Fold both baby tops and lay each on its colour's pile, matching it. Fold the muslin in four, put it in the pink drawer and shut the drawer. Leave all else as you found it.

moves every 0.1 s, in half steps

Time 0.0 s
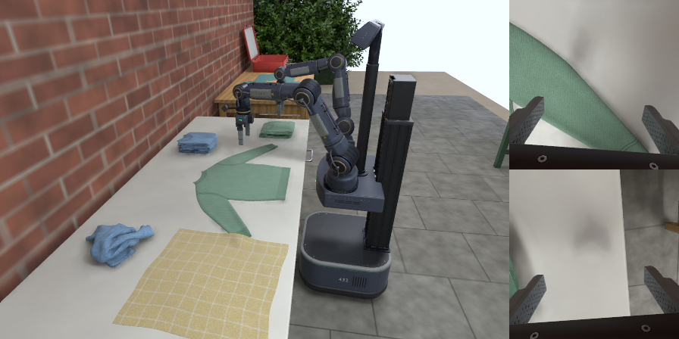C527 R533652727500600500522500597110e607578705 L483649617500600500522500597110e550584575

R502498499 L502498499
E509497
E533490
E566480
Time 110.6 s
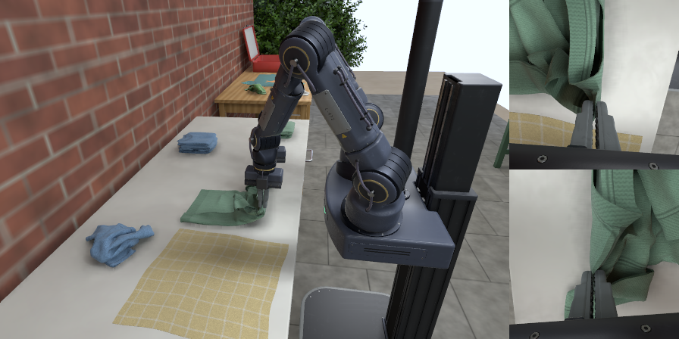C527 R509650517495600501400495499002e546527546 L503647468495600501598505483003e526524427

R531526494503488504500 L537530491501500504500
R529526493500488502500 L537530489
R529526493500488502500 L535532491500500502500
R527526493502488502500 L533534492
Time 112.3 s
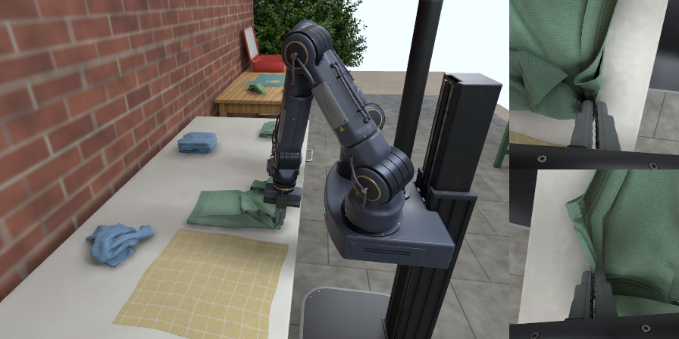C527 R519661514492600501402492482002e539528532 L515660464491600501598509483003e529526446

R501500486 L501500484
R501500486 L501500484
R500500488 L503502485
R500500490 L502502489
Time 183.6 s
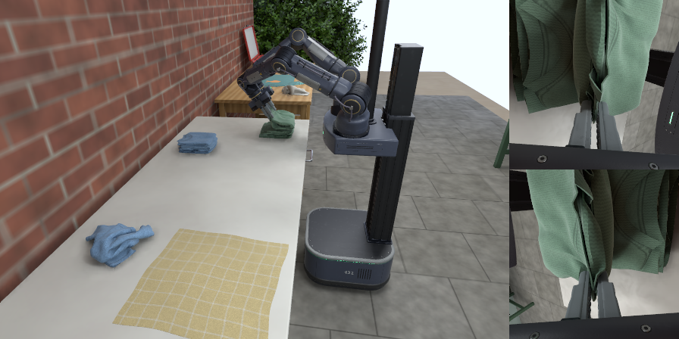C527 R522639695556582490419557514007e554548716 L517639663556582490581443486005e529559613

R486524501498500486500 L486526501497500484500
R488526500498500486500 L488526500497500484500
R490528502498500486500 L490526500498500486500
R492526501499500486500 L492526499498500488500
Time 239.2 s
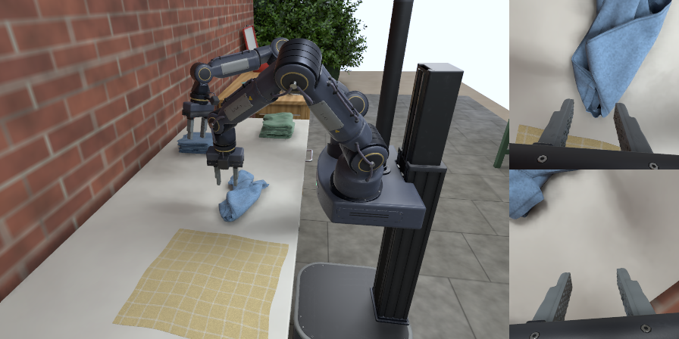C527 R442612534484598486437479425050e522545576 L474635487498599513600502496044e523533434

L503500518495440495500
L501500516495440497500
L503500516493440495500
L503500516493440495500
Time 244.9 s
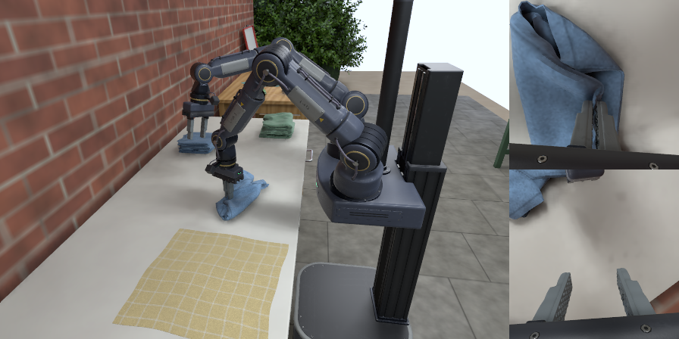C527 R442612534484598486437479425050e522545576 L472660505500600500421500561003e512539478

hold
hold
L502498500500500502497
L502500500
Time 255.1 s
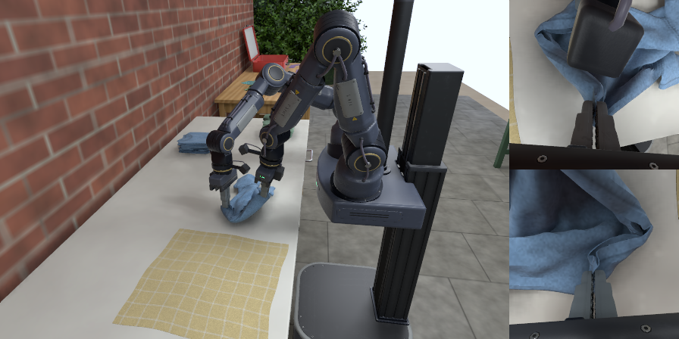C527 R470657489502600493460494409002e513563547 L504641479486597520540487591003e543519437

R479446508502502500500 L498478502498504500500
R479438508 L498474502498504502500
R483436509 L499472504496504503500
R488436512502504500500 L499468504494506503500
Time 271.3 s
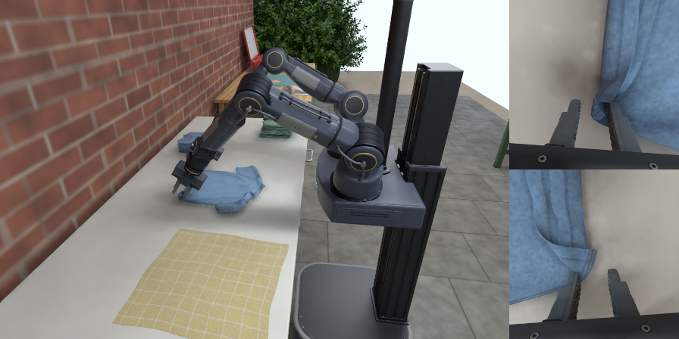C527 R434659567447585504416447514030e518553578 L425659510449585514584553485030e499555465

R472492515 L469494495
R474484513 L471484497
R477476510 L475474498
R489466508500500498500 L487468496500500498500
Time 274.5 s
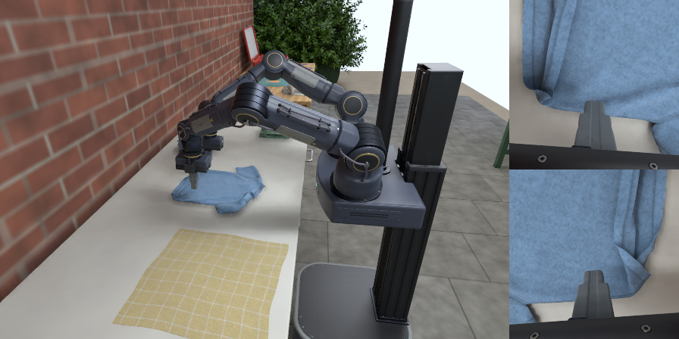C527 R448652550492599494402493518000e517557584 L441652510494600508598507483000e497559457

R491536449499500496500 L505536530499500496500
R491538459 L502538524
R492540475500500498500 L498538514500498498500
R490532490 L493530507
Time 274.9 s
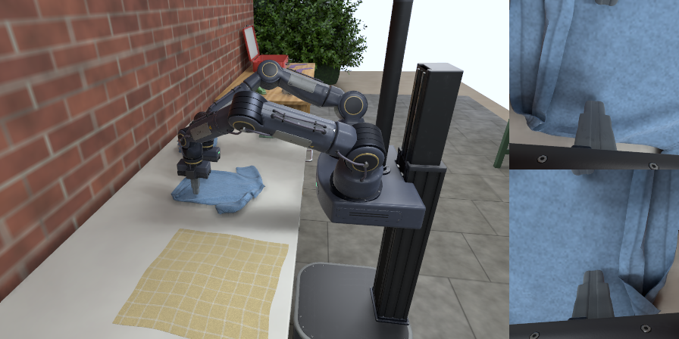C527 R445661543494600494402495517000e512565577 L440661515496600507599505484000e494566462

R487520498 L489520504
R481508505501500504500 L480510503500502502500
R473502507501500506500 L472502505501502506500
R469500507501500506500 L469498507501500508500
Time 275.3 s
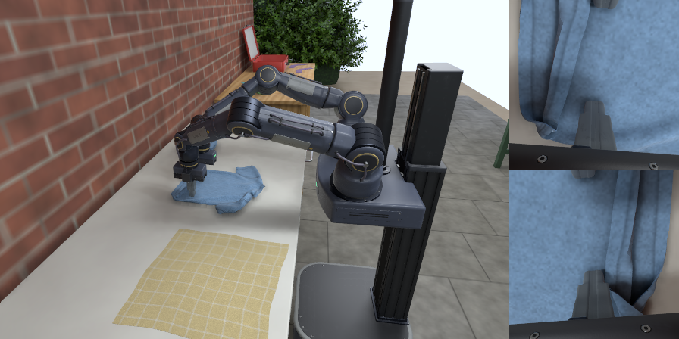C527 R440663543492599495402493517000e510569575 L435663516494599508598508483000e493570464

R468498505501500508500 L468498505501500508500
R468498505502500510500 L468498505501500508500
R466498506502500510500 L468498505502500510500
R467498508502500510500 L468498505502500510500
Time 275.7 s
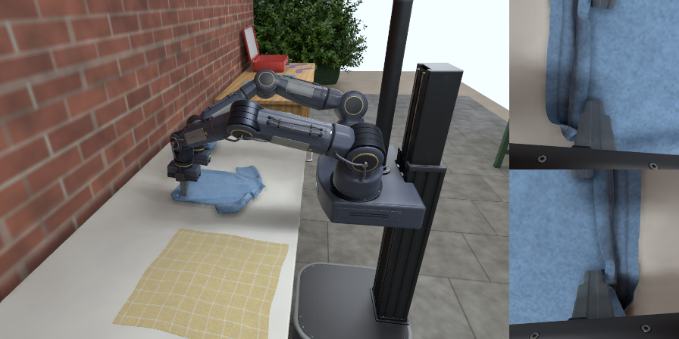C527 R433663545485599496402486517000e509573573 L428663517488599509598514484000e492573467

R469498507502500510500 L466498506502500510500
R469498507502500512500 L469500507502500512500
R468498505502500512500 L469498507502500512500
R468498505502500512500 L466498506502500512500
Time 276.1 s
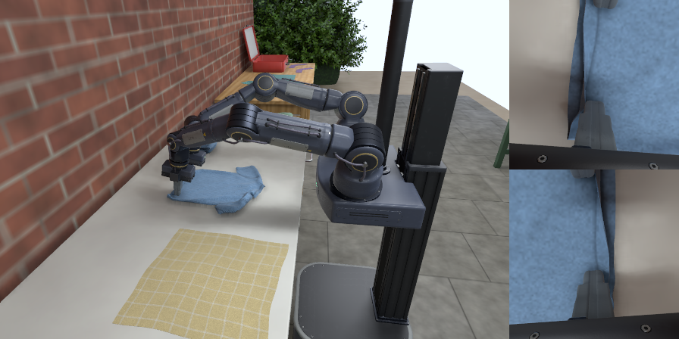C527 R426663546479598497404480517000e508576571 L422663518481598510597520484000e492576469

R466498506502500512500 L466498506502500512500
R466498506502500512500 L468498505502500514500
R468494505502500514500 L468494505502500514500
R471484507502500514500 L470486505502500512500
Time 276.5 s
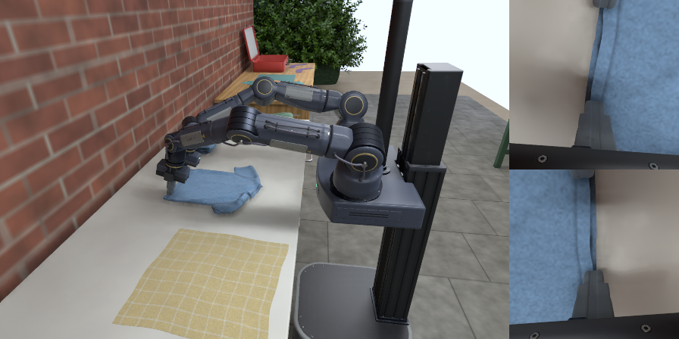C527 R419662547470595498406471517000e507579569 L414663519472595512594529484000e491578471

R479478506502500510500 L476478504502500510500e500508502
R493470505501500506500 L490468500501500508500e499494494
R507464507 L505464493
R520452513 L516452489
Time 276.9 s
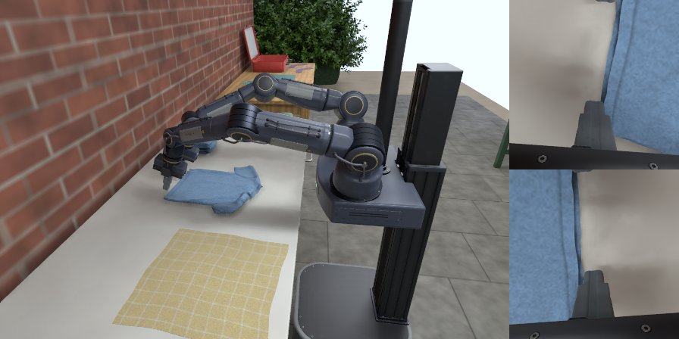C527 R417656549466594499407466516000e508576570 L412656519468594512593534484000e492576470

R527444518 L522444484
R532442521 L525442481
R536444520e524450534 L528444477500500498500
R543448523500500498500 L532448474499500496500
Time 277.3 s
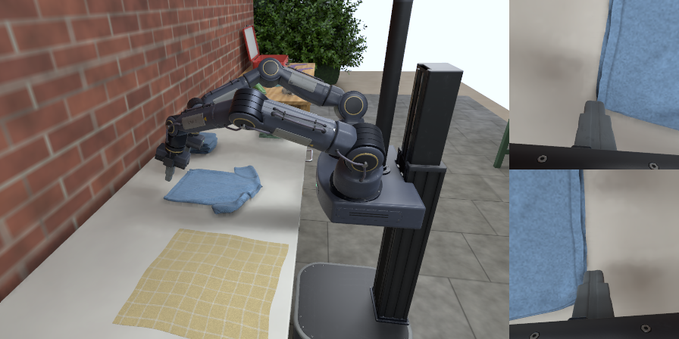C527 R423644553465594499407466516000e513563577 L417644515468594512593534484000e495565464

R545454525499500494500 L536454472499500494500
R549458526499500492500 L539458467499500494500
R551462526499500494500 L539462465499500494500
R549468526499500494500 L537468465499500494500
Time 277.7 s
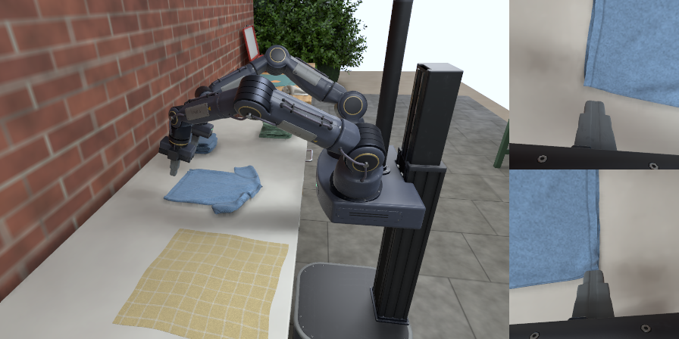C527 R433635559469595498406470517000e520553584 L424635508472595512594530484000e499555456

R543474523 L535474470499500494500
R533484517499500496500 L526484475
R524488512 L519488482
R513494506 L511494492500500498500
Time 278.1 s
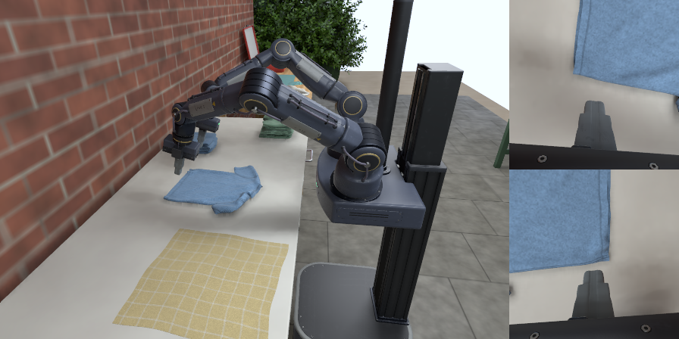C527 R439632562471596498405472517000e525547588 L429633504474596511595528484000e503550451

hold
hold
hold
R515500495499500496500 L518500499500500498500
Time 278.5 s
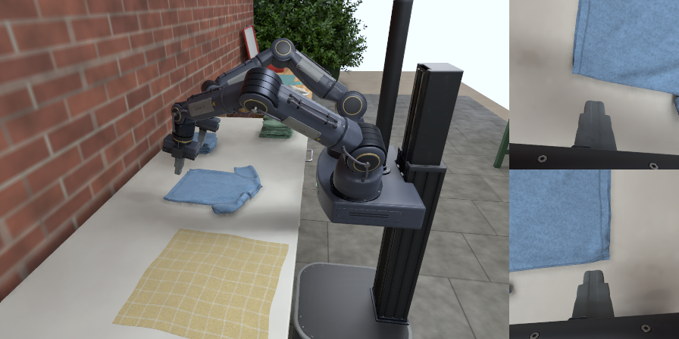C527 R440632562472596498405473517000e525547588 L430632503475596511595527484000e503550451

R531504489501500494500 L534504498499500496500
R548506484501500492500 L551506499497500492500
R557510480500500490500 L563510501496500490500
R563512479498500488500 L567510503496502490500
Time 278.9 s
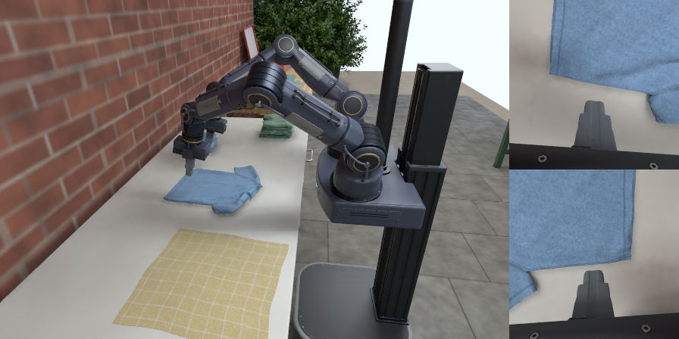C527 R450634559478598498404479517000e528544588 L441634503480598509596521484000e505546450

R565514477498500488500 L569514502498500488500e509490490
R563514477500500488500 L565514503498500488500e505494491
R563516475500500488500 L565516503496500489500
R563516475498500488500 L563516503496500489500
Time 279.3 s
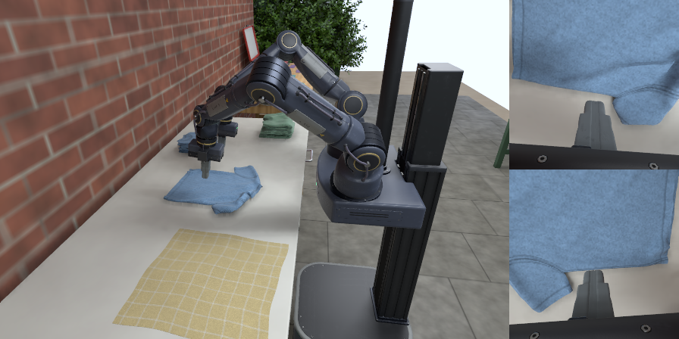C527 R461637554486599498402486517000e530540588 L453637504487599508598514483000e508543448

R563516475498500488500 L563516503498500488500
R563518475498498488500 L561518502498500488500
R561520475498498488500 L559520502498500488500
R555518478498500490500 L553518503498500490500
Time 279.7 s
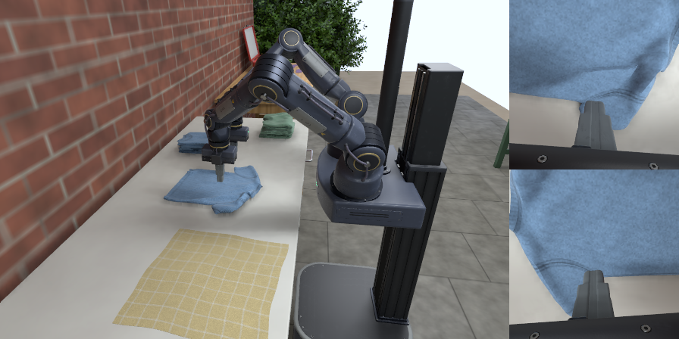C527 R476642549495600496401496516000e532538587 L467642505496600506598505483000e509542448

R548514482499500492500 L543516503499500492500
R536510486499500494500 L533512502499500494500
R525508490499500494500 L523508502499500494500
R513504494 L513502502
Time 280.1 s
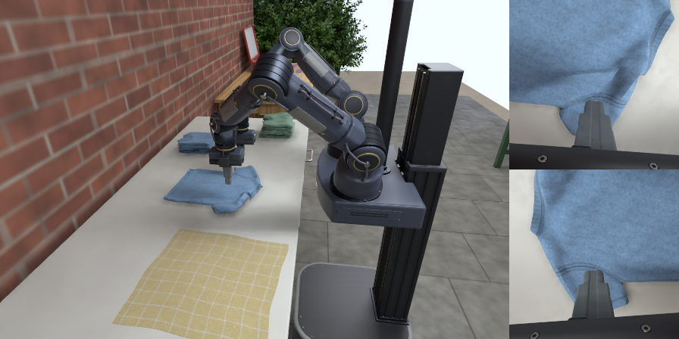C527 R482644546499600495401500517000e532538587 L473644505500600505599501483000e509541449

hold
hold
hold
R508500499 L515500504
R515502495 L527502505
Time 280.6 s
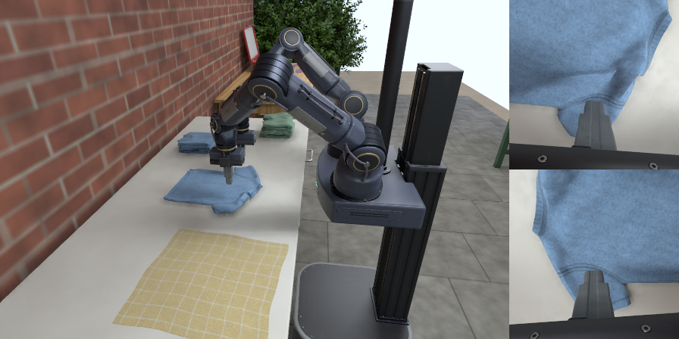C527 R483645546500600495401501516000e532538586 L474645506501600505599500483000e509541449

R525506492 L540506509
R531512489 L548512510
R534520488498500502500e500500502 L553518511
R537524490 L550524510
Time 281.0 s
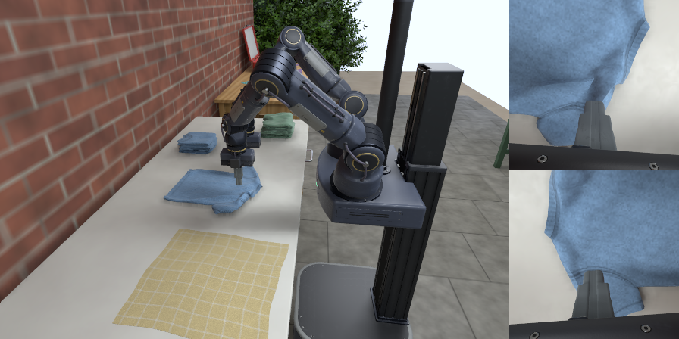C527 R489647544499600495401500516000e533537586 L483647508501600505599500483000e511539451

R537530490 L546530508
R534532488 L540534507
R531536491500502500500 L533536504
R523534494 L525532504
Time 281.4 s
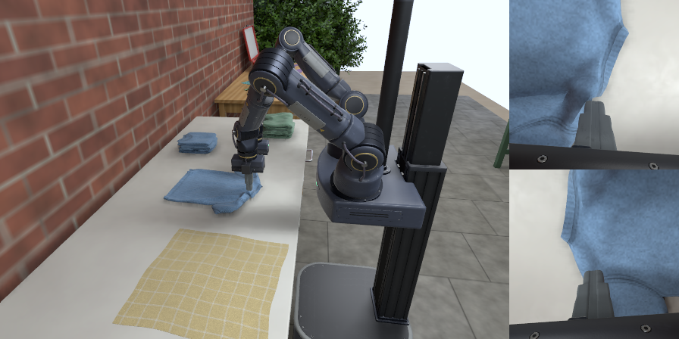C527 R495653542499600495401500517000e531537584 L491654509501600505599500483000e509540455

R517528495 L516526501
R512518498 L510520500
R506508499
R504502499
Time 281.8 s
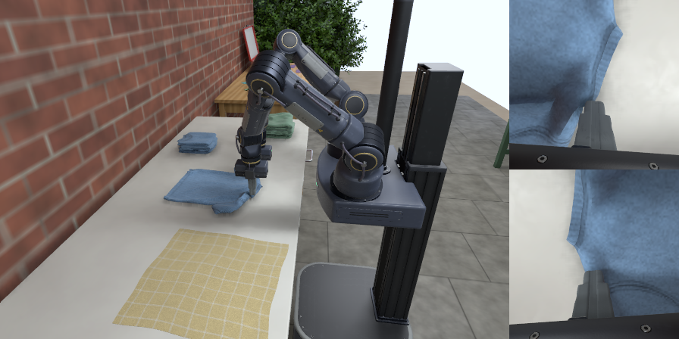C527 R498659541499600495402500517000e529539582 L494659510501600505599500483000e508541458

L502498500
hold
L502500500
R500506500 L502508500
R500514500 L502516500
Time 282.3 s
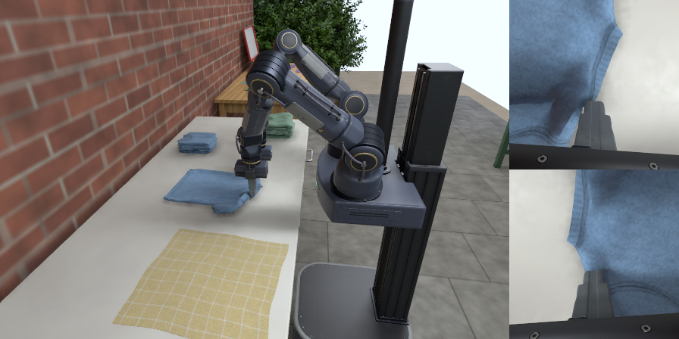C527 R498660541499600495402500517000e529539582 L494660510501600505599500483000e508542458

R502518500500498500500 L500520500
R502516500 L500518500
R502510500 L502512500
L502506500
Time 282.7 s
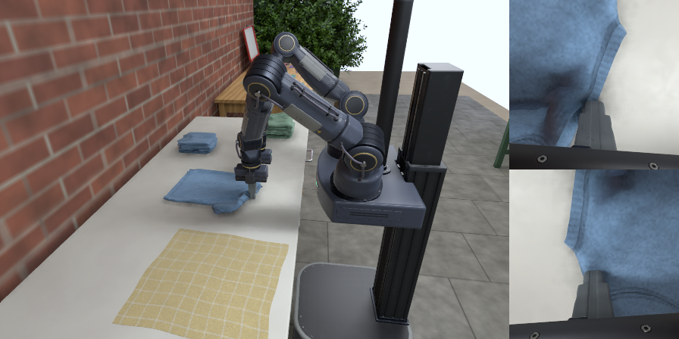C527 R498663541499600495401500517000e527541581 L493664510501600505599500483000e506544460

R502500500 L502502500
R502502500 L502502500
hold
R502502500
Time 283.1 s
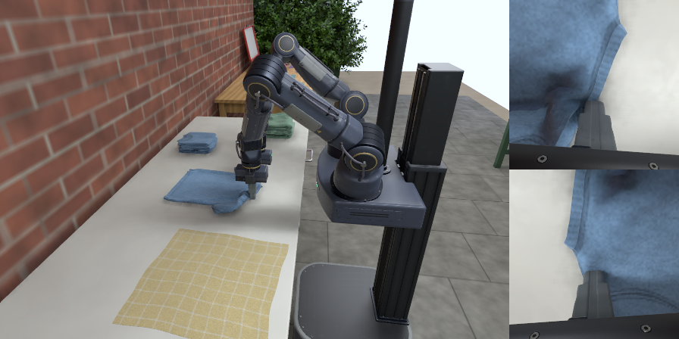C527 R498664541499600495401500517000e527541580 L493664510501600505599500483000e506544460

R502502500
R502502500
L502504500
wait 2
L504502499
L508502499
L510502498
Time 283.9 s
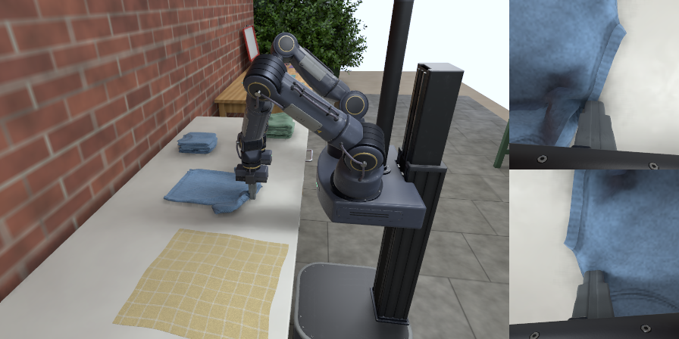C527 R498664541499600495401500517000e527541580 L494664510501600505599500483000e506544460

L513502496
L517502495
L519502495
L519502495
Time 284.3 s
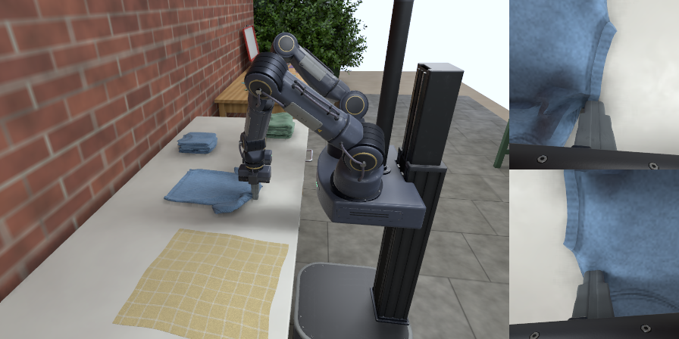C527 R498664541499600495401500517000e527541580 L496664509501600505599500483000e507542460

L517502495
L517502495
L513504496
L510504496
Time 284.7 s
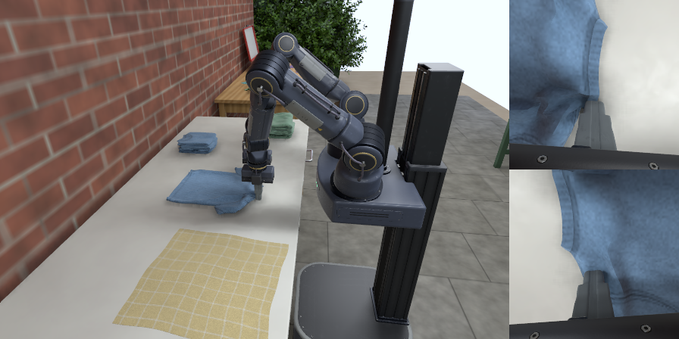C527 R498664541499600495401500517000e527541580 L499664509500600505599501483000e508541461

hold
hold
hold
R504502499 L506502497
R508502499 L508502497
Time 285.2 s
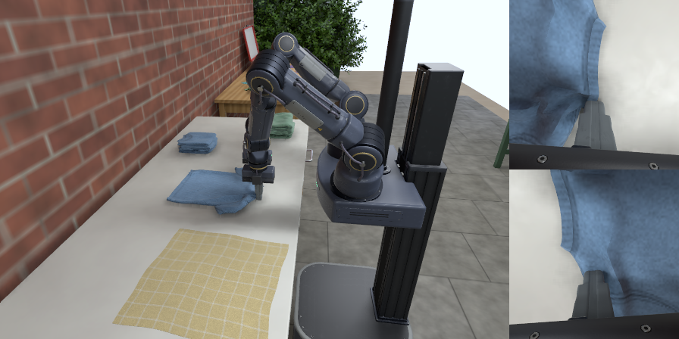C527 R498664541499600495401500517000e527541580 L500664508500600505599500483000e508541461

R512502498 L511502496
R518500499 L517502495
R524500498 L520502497
R528502497 L522502496
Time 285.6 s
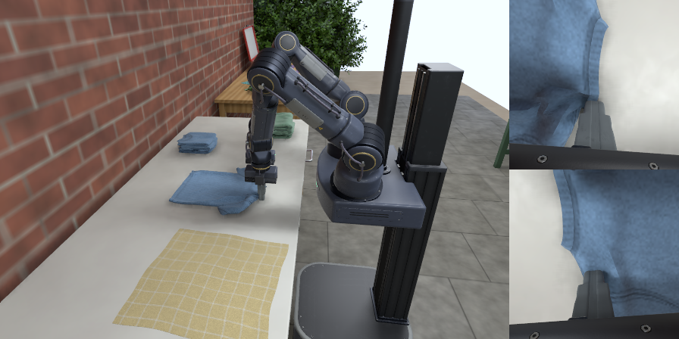C527 R502664540499600495401500516000e528540579 L502664508501600505599500483000e509540461

R528502497 L526502496
R530502497 L525502494
R530500497 L525502494
R528500497 L524502496
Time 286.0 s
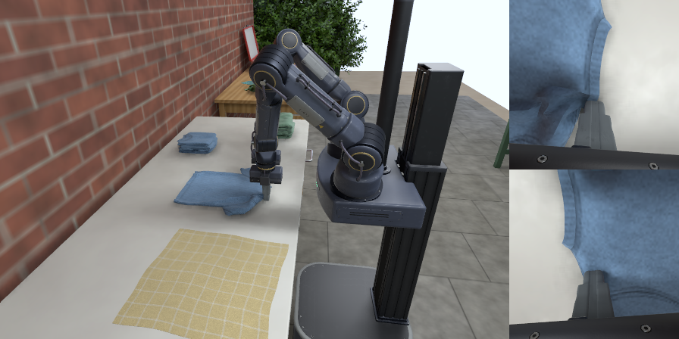C527 R507664540499600495401500517000e529538577 L506664507501600505599500483000e510539463

R526502498 L524502496
R524502498 L519502495
R522502498 L517502495
R516502499 L516502497
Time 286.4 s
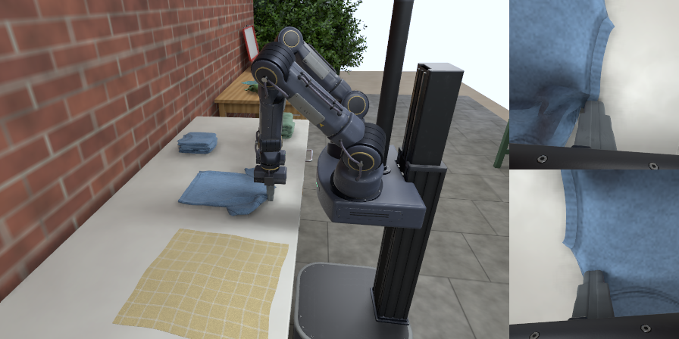C527 R511664539499600494401499517000e530536575 L510664506501600505599500483000e511537464

R512502500
L506502499
hold
hold
R502484500502498498535 L504486497500498500535
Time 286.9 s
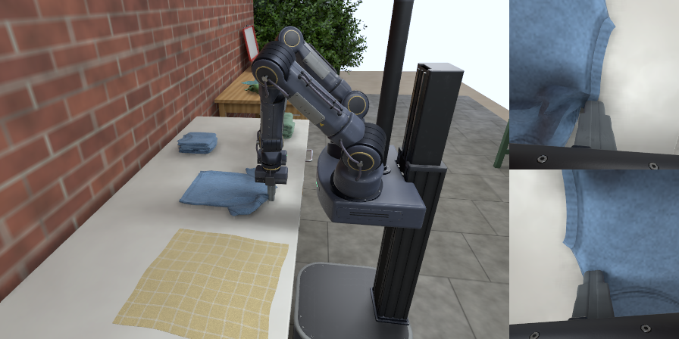C527 R512664539499600495401499516000e530536575 L511664506501600505599500483000e511537465

R502466500502496498500 L504468497500496500500
R498448500500492502500 L500450498502492498500
R496440501501488504500 L497442496502484498500
R484438503501482506500 L494444491502478500500
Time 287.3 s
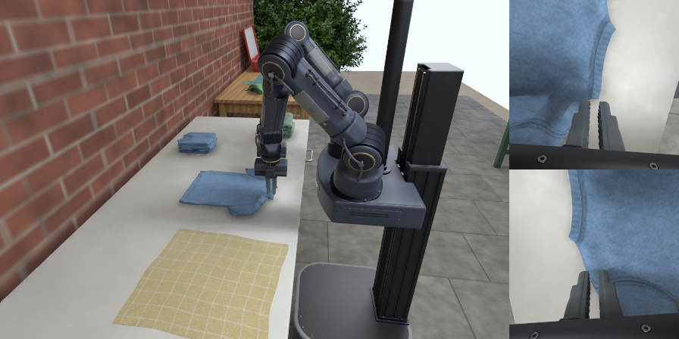C527 R512654540498600495401499511016e537531580 L510655506501600506599500490016e516532458

R469440507502476510500 L495452485502472500500
R457448509502474510500 L492460477504470499500
R449452509502476510500 L489464471504470499500
R441456510500476510500 L486468468504472499500
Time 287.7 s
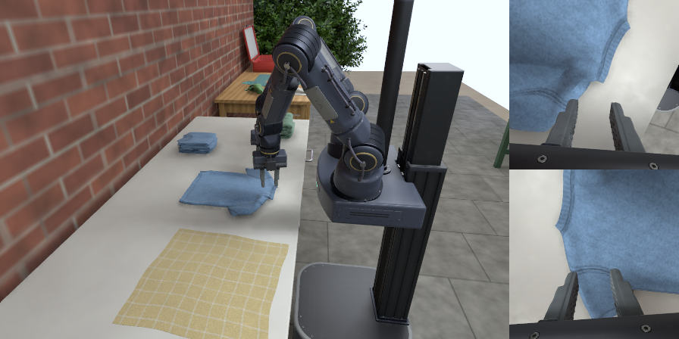C527 R503642541492600496401492493035e543528586 L508645501500600508599499511035e525526449

R437458511500476510500 L486470466502474500500
R437464513502476510500 L488474464502472500500
R435468511502476512500 L488476464504470499500
R439478511502476512500 L486480466504470499500
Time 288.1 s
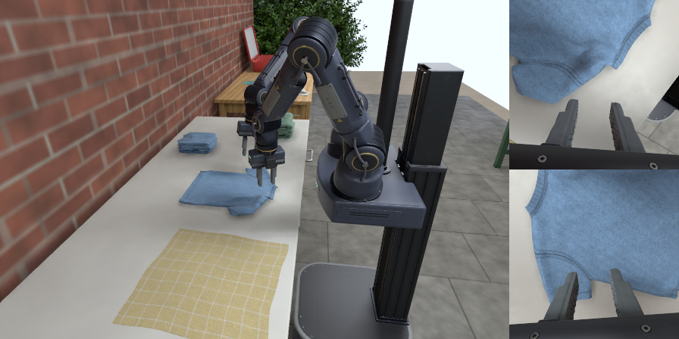C527 R489635544486599494404485475035e543529589 L505640494498599511595498532035e533523442

R441484510502474512500 L487484470502470500500
R446490505504472511500 L487486474502470498500
R452492502506472511500 L488488476502472498500
R453494496506472509500 L488490476502472498500
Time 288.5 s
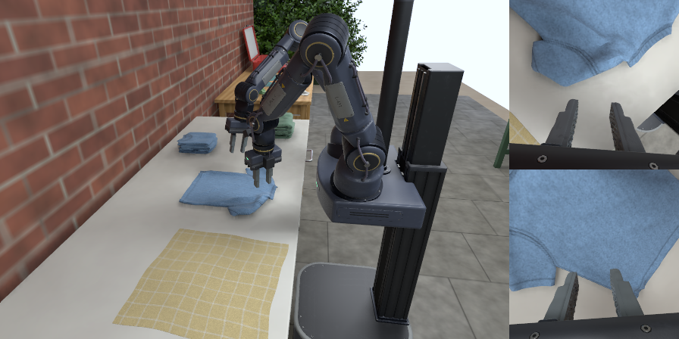C527 R477632545480598493413479456035e540532591 L502637488497599512586497552035e538521439

R450494492508472509500 L488490476503472495500
R451496488508472509500 L488490478503472495500
R452494482506472511500 L488490478502472498500
R452494478506472511500 L490492479502470498500
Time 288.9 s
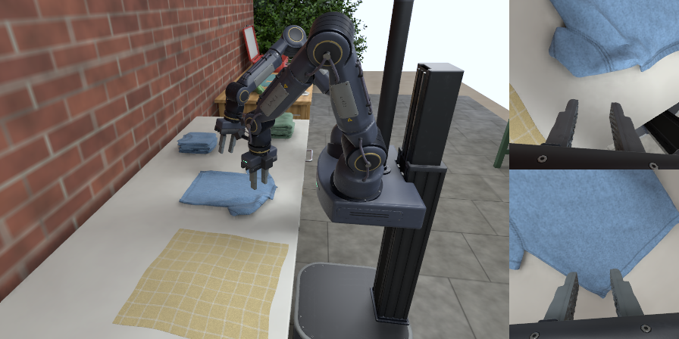C527 R466631542475596493426476437035e534537590 L499635483497599513573493568035e541520437

R451496474506472511500 L490492479501470496500
R450496470506472509500 L488492480501470496500
R450496468508472509500 L486494480502472498500
R451496466508472511500 L487496482504472497500
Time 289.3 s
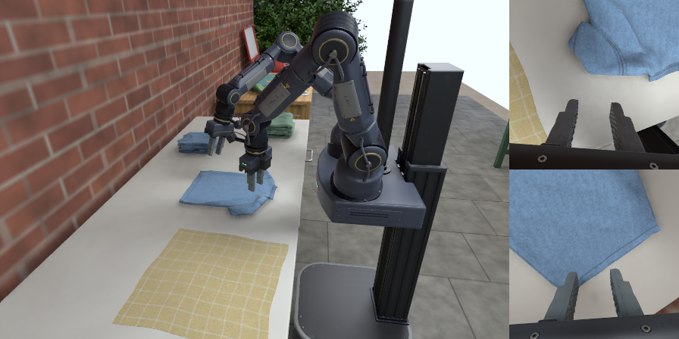C527 R455631536470595492442475422035e528542586 L496633478497599514556491582035e542520436

R453496461506472511500 L489496484504472497500
R459498464506474509500 L489496486502474498500
R464498468505476507500 L490496488502478498500
R474498476503482506500 L492498491502484498500
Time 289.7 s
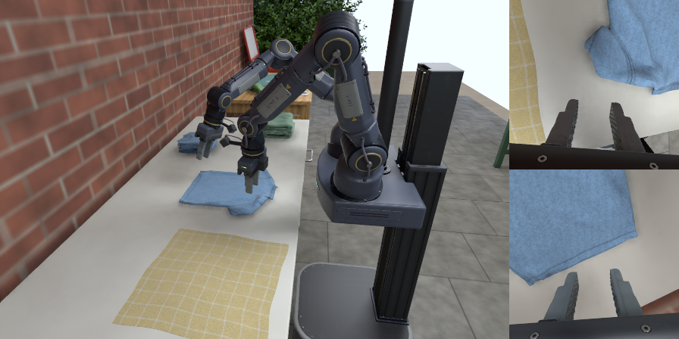C527 R446631528466593490460476412035e522547581 L494633475496599515539488591035e543520435

R483498483501490506500 L497498494500488498500
R492498491501496504500 L502498498
L502498500500498500500
hold
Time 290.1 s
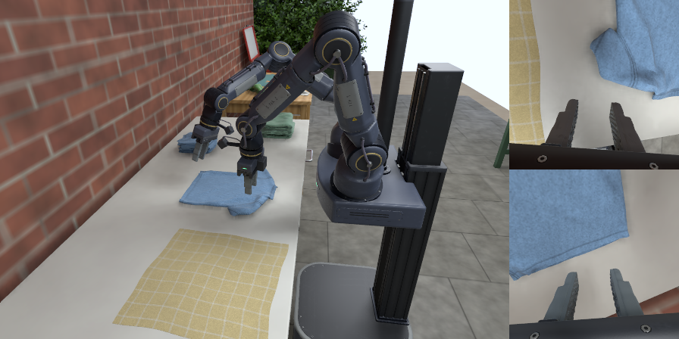C527 R443630526464593489465476409035e521549580 L493633474496599515534487593035e543520435

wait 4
L502498502
hold
hold
hold
R499508492502496498495 L501506504498498500500
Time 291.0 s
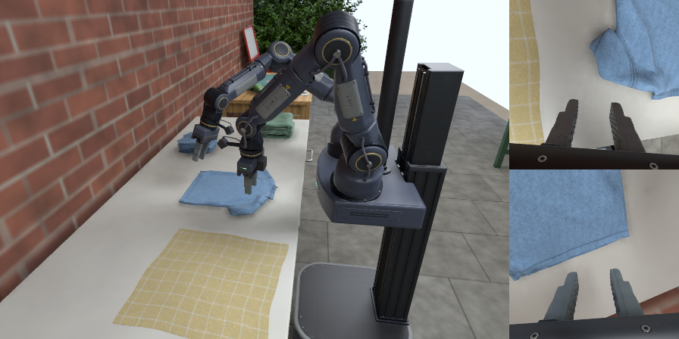C527 R443631526464593489465476409035e521549580 L493633474496599515534487593035e543520435

R493518481506494497500 L497516509496496501500
R489530469509492494500 L494526511496494501500
R486536466509492494500 L490532514494492501500
R486540464511492494500 L491536516494492499500
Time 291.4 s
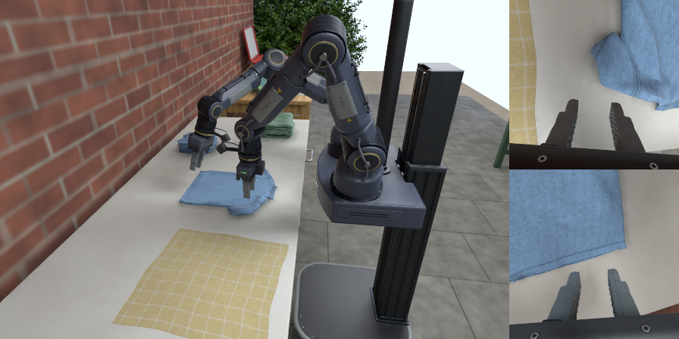C527 R440638519469595493470483406030e516555573 L491639477495599511529491595035e537522438

R484540466511490494500 L491536518494492499500
R484542464511490492500 L491538516492492501500
R484542466511492494500 L491538516492492501500
R486544466509490494500 L489538516494494501500
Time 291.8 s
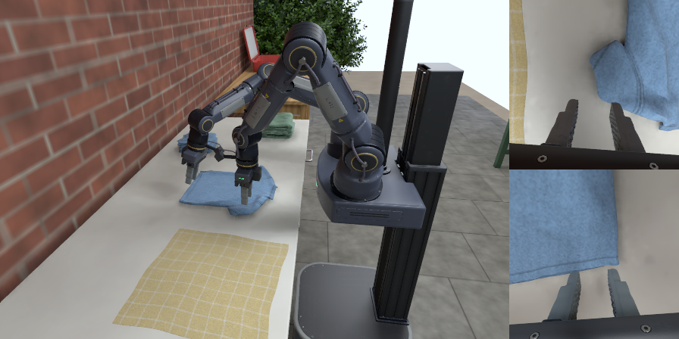C527 R437647512474597499476493403030e511565561 L489647480495600506524496597035e528525446

R484544468510490496500 L489538516494496501500e458526529
R485540472508492499500 L489536516496498501500e462526527
R488532476506494499500 L492530514498498500500e468522526
R491524483504496499500 L494524511
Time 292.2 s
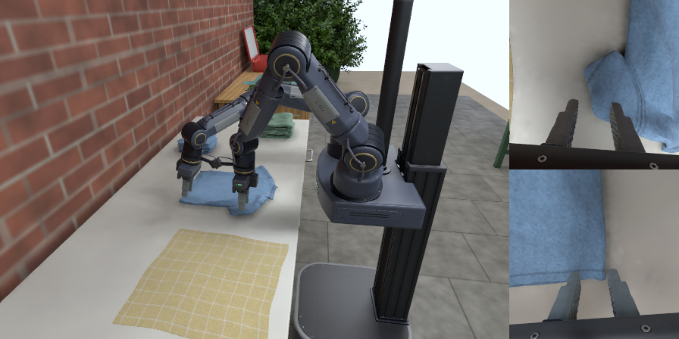C527 R433655506477597503481498402030e508576550 L486655483495600503522498598035e520530451

R496518489504498501500 L495516507498500500500
L499508504
R500500500
R500498502
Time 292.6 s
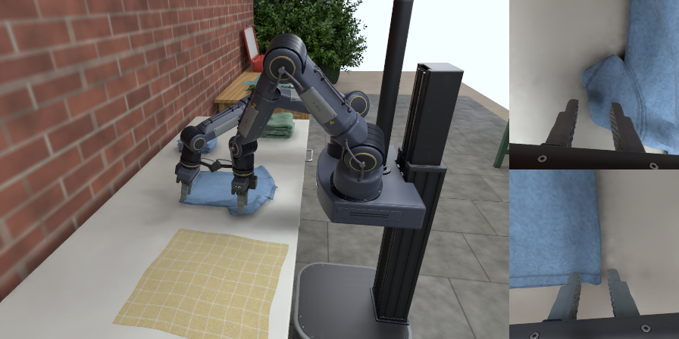C527 R432657505476597504482500402030e508579546 L485657484495600502522499598035e518531454

hold
R502500502 L502500502
R502510502502500500500 L504508501504500499500
R501522504506502499500 L505520503506500499500
